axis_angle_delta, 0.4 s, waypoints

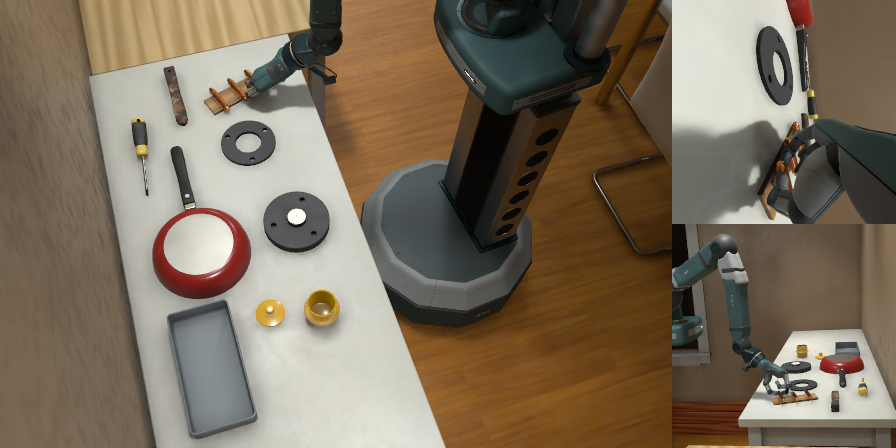R 507 -217 16, 14 -57 -81, 97 24 1, 1, tips 18 34 106, 21 58 108, 6 43 70. Base. Camera 793 875 1293, -21 -46 -87, -92 39 2

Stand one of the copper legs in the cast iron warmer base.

position: 0.6 7.6 3.5; rotation: 0.84 -0.44 -0.33 16.3; gripper: 0.0; thumb: 0.1 1.0 -0.4; index: -0.1 -1.1 -0.5; middle: 0.0 0.0 -0.4
base: 0.0 0.0 0.0
